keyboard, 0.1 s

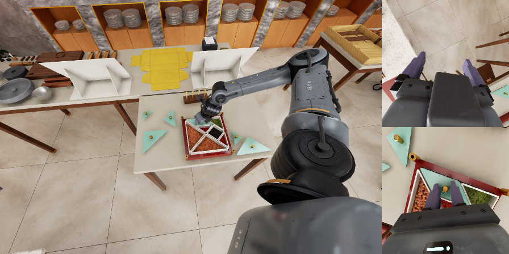R 51 700 480, -22 93 30, 80 0 60, 27. L -647 492 29, -44 87 24, 48 0 88, 94. Base. Head -61 58. Camera 776, 0 85 52, 100 0 0

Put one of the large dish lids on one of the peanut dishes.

R> a2 r7 z5
